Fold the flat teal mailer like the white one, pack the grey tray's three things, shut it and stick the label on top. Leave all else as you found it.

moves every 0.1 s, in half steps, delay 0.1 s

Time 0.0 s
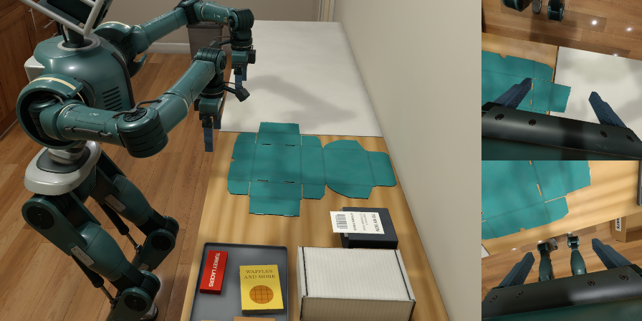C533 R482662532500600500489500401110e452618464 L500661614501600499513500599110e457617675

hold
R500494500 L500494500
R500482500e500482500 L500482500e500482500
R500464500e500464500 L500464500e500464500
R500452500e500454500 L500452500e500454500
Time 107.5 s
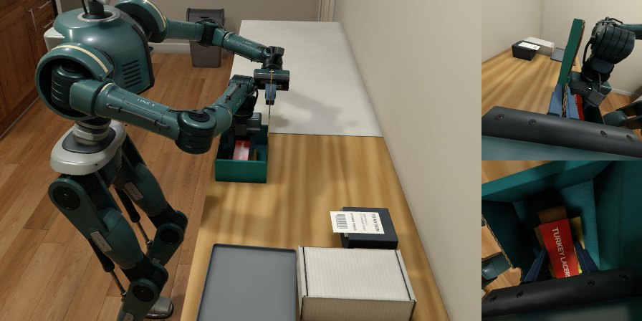C533 R501693563500600499600500493053e475634493 L521657579493526404400498507003e468639682

hold
hold
R500470500e505476496
R500438500500502500460e506464494
R498416501500514500460e506458494
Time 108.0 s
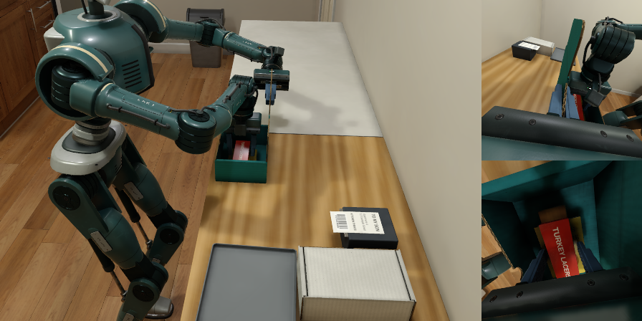C533 R501689563500600499600500493057e476630492 L521657579493526404400498507003e468639682

R492416501500532500460
R488434502500550500460
R487456500500566500464
R485472501500572500500
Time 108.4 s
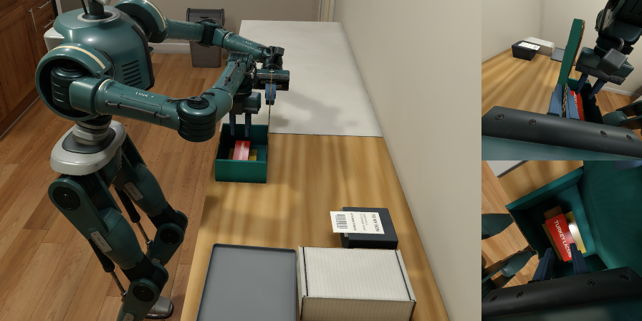C533 R499673563501600500594499466022e476624491 L521657579493526404400498507003e468639682

R485478501500574500500
R484482503501574502500
R486482502501574502500
R484480503500574500500e501488497
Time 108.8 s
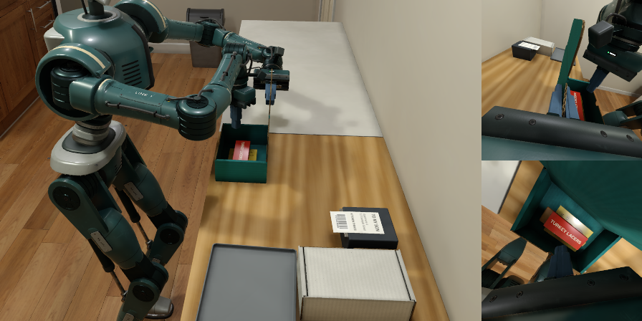C533 R496669564500600500563500423000e476624491 L521657579493526404400498507003e468639682

R485478501500574500500e501486496
R487476500501574504500
R490474501504574505500
R493470504507574508500
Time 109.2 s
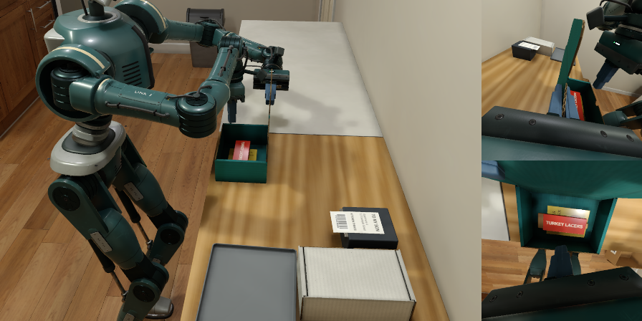C533 R493664564500600500521500402000e477622491 L521657579493526404400498507003e468639682

R499462504510572511500
R506454506516570516500
R513448508521568518500
R516444510523568520500
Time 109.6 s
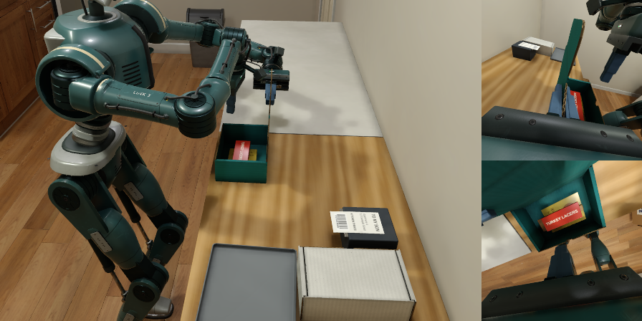C533 R493656565494599509469507405000e476621490 L521657579493526404400498507003e468639682

R516444510523566520500
R518444509521566520500
R520444508521566520500
R520442508523568520500
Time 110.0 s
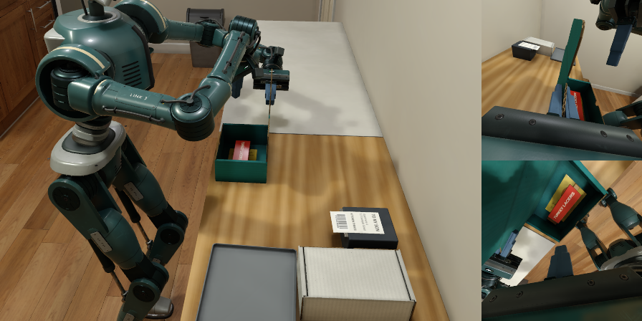C533 R496645567489595530426513433000e475621486 L521657579493526404400498507003e468639682

R520442508523568520500
R522442510523566520500
R532442508521564518500e492484482
R562446509517550513500e504472505
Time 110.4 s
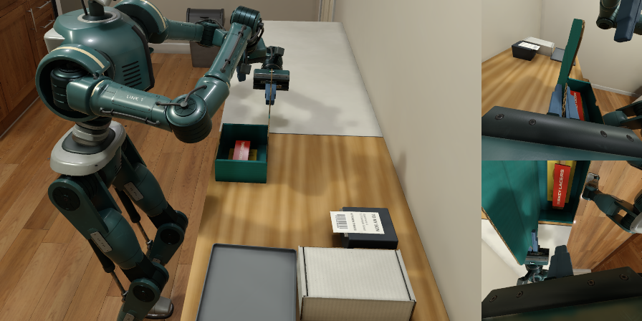C533 R501632569496587549403508479000e473620482 L521657579493526404400498507003e468639682

R596456511511534509500
R612490507506518506500
R608522501
R565556498
